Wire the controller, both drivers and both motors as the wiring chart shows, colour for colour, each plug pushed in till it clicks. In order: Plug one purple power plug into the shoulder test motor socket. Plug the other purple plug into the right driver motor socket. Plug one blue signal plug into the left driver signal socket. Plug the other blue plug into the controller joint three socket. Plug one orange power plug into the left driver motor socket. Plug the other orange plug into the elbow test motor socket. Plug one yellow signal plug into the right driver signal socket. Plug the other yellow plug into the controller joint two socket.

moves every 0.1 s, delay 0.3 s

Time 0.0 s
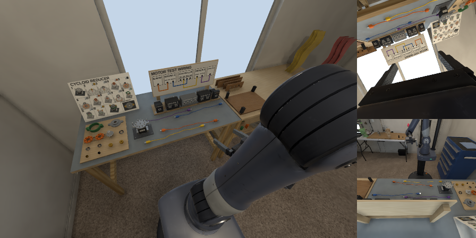C548 R553618332452530583412492452110e542526274

hold
B500496504
B501487516
B502474530
B503461544
B505451555
B506445564
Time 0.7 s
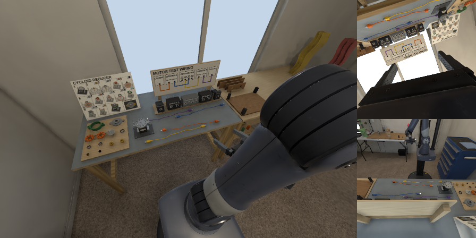C548 R554618332452530583412492452110e541526274

B507439571
B507439572
B507442568
B506446563
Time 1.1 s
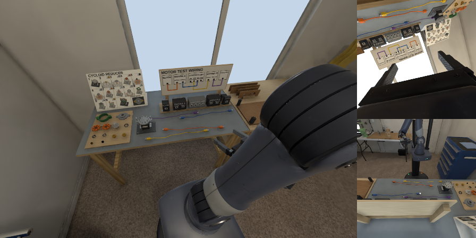C548 R553618332452530583412492452110e539526273

B505452555
B504463543
B502475529
B500489513
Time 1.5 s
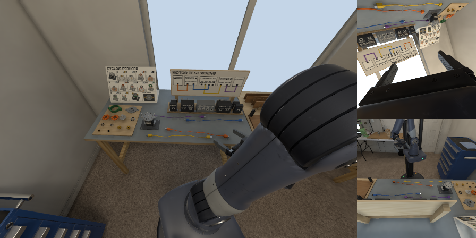C548 R553618332452530583412492452110e539526273

hold
hold
hold
hold
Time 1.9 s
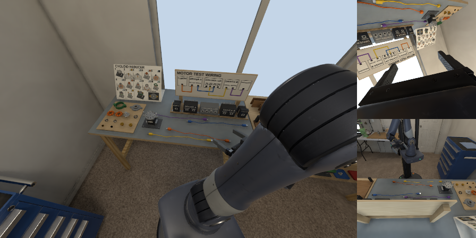C548 R553619332452530583413491452110e541526274

R499503503498498499497
R498507505496496498491
R498513509492493496500
R498517512489490494493
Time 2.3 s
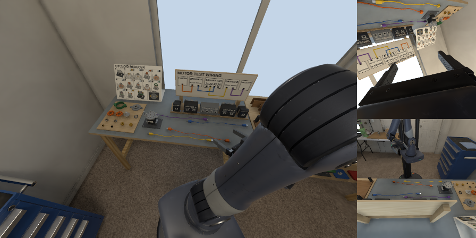C548 R553619332452530582413492452110e542526274

R497519513488489494500
R497519513488489493493
R498519513488489492500
R499519513488490492494
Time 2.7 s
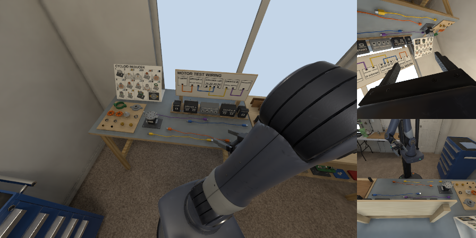C548 R552625336445544571419490443094e543527277

R500520514488490492500
R500520515489490491493
R501519515489491490500
R502518515489491489493
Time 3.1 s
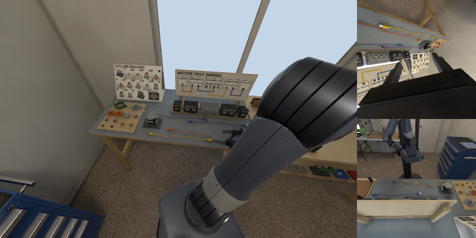C548 R552634342440562551428486432081e546528283

R503518517490491488500
R504518518491492488493
R504517519492492487500
R504517521492492486494
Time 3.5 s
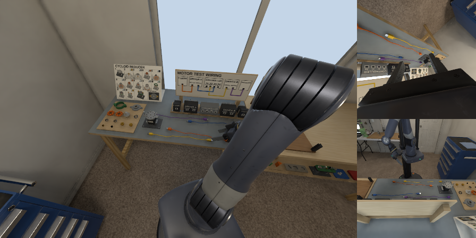C548 R553642348445578530437484424067e548530292

R504516523492492485500
R504515523493492486493
R504514525494492485500
R504514527495492485494
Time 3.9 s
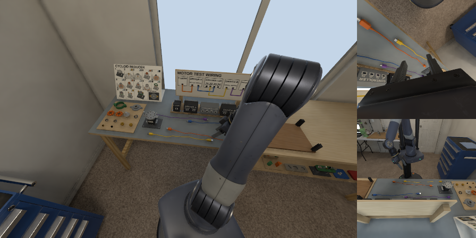C548 R555650357459590512444485419053e548533302

R502513529496492484500
R501512529497492484496
R500512532498492484500
R499512535499492484500
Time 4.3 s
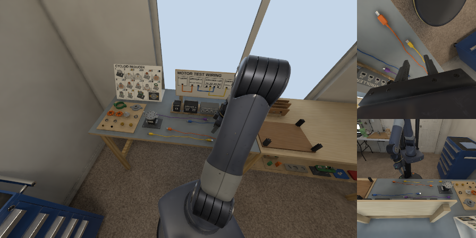C548 R557657369479598499452489413040e545538313

R497512536499492484500
R494512538500492483497
R491512541502492484500
R488512543502492485500
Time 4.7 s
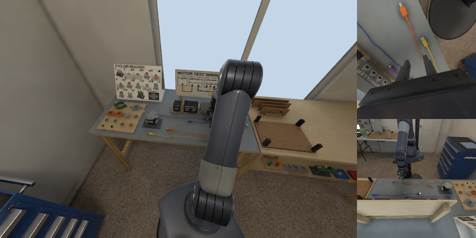C548 R558662383504600494461496408036e540544325

R485512544503492485500
R484513543504492486500
R489517537504492487500
R496520528504493490500
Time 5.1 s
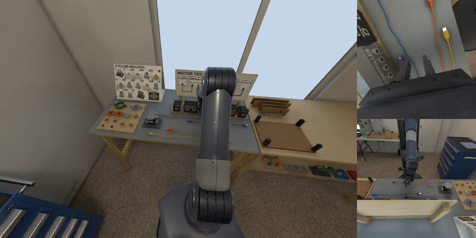C548 R554668402528596497473505404033e532555337

R502517516503495493500
R505511505
R504505500501499499500
hold
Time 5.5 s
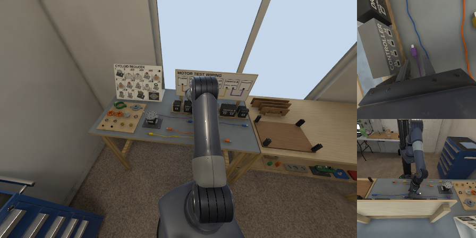C548 R551676417544590505485513402033e525568347

hold
hold
hold
hold
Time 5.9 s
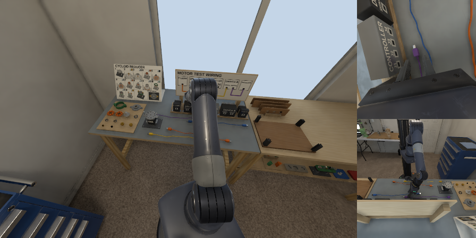C548 R552678418546589507487514402033e524570349

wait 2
R503502498
R507506499500501500500
R511512499
R513516500500501499500
R511517500
R508514500
R506510500
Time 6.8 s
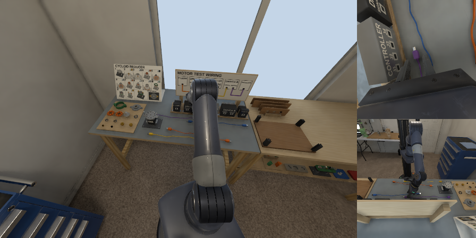C548 R555681417546589506486514402033e526572350

R504505500500500500500
R502502499
hold
R500499499500500500467
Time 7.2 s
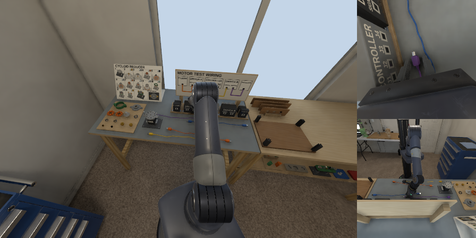C548 R558687418547588506485514402033e528577352

hold
hold
hold
hold
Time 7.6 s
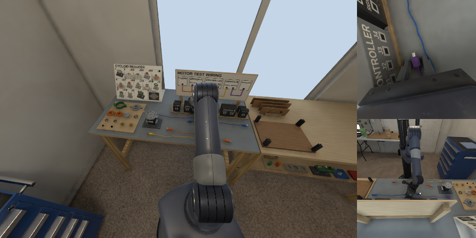C548 R559688418547588505485514402028e528577352

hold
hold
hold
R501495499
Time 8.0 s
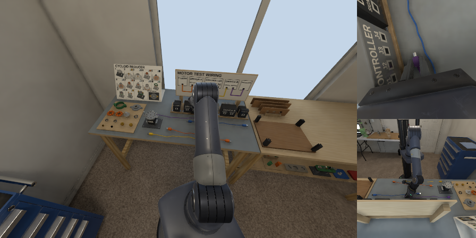C548 R559688418547588505485514402017e528577353

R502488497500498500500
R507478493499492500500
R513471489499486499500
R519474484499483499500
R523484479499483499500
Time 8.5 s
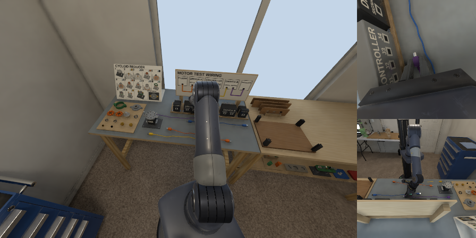C548 R559685417547588506488513402017e528575351

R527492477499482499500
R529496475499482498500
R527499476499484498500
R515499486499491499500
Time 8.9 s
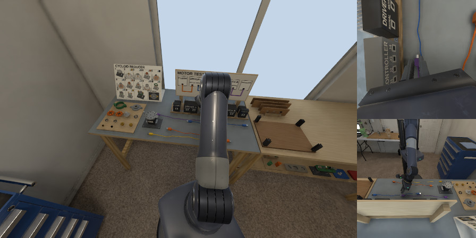C548 R568676409545588517514512402011e533562343

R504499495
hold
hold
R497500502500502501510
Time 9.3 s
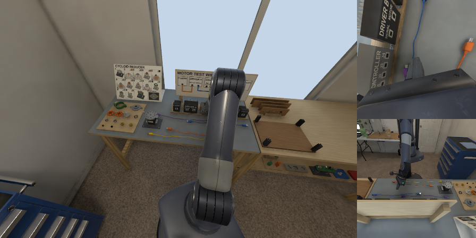C548 R576675402542588524532510406000e539556337

R494501504499504501500
R489502509497508502500
R484503513496511503508
R480504515496513503500
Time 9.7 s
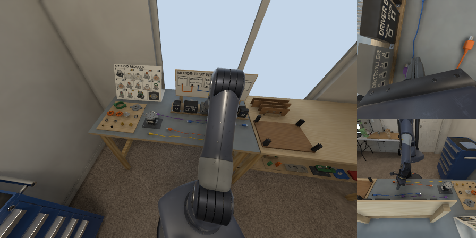C548 R575675402542588522530510405005e539556338

R478504516496514504507
R479504516496514504500
R481504514496512504500
R487502509497508503500
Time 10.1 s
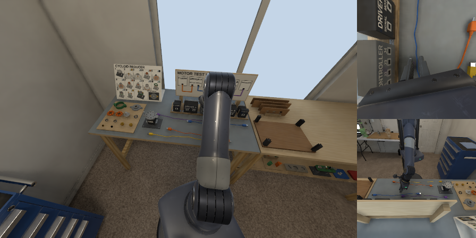C548 R568677408541590510513505401021e536561342

R491501505498505502500
R496500502500503501500
R499499501500501500503
R501499499
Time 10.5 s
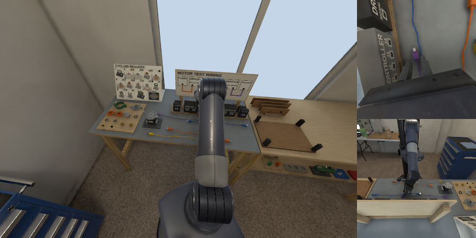C548 R561679414537593499497500400024e532570348

hold
hold
hold
R502503500501500500500
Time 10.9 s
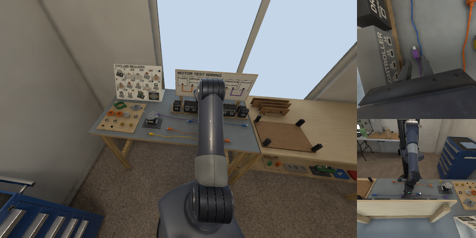C548 R561679414537593498495499400027e532571349

R505507500
R508512500
R509516500
R508516500
R506513499
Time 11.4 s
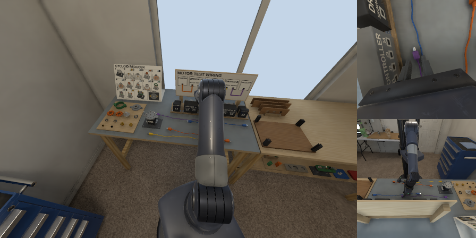C548 R562681415537593498495500400027e533572350

R505509499
R503505499501501499500
R501502499
R500500499500500500500
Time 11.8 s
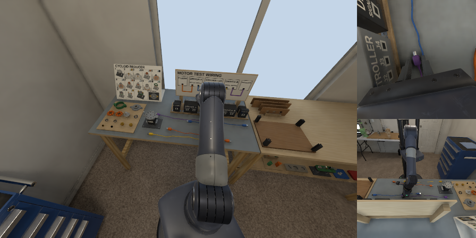C548 R565688415537593498495500400027e534577352

hold
R500500499500500500473
hold
hold
hold
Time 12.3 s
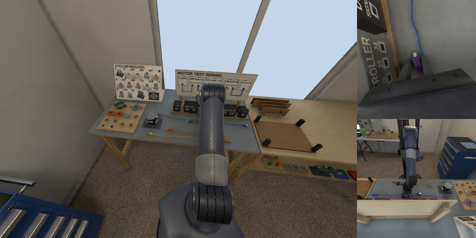C548 R566689415538593498495500400027e535578352

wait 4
R501493499500499500500
R502486498500497500500
R507477493500492500500
R512472488500486500500
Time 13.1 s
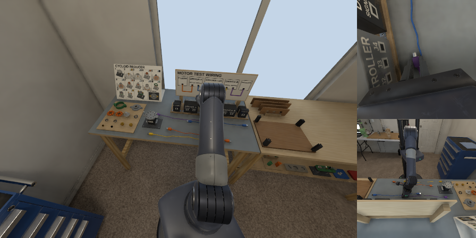C548 R566689415538592498495500400017e535578352

R519475483501482500500
R523484479500482500500
R527492475500482500500
R529497474500482500500
